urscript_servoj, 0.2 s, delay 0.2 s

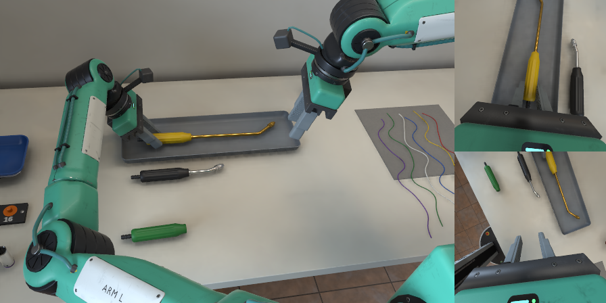R joints 115 7 -105 96 -68 63 7, 516 128 210, 6 24 -97, 97 -23 0, 36. L joints 53 43 -37 63 89 -94 -82, 691 382 21, -1 -57 -82, -100 0 1, 24. Torso joints 617. Camera 17 376 704, 66 -17 -73, -17 -98 7
servoj([1.9985, 0.1277, -1.8241, 1.6761, -1.1950, 1.1027, 0.1175]) # right
rq_move(172) # right
servoj([0.9198, 0.7452, -0.6468, 1.0930, 1.5564, -1.6450, -1.4237]) # left
rq_move(200) # left
set_torso([0.617])

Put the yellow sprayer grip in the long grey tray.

servoj([0.9181, 0.7459, -0.6464, 1.0939, 1.5574, -1.6449, -1.4236]) # left
rq_move(167) # left
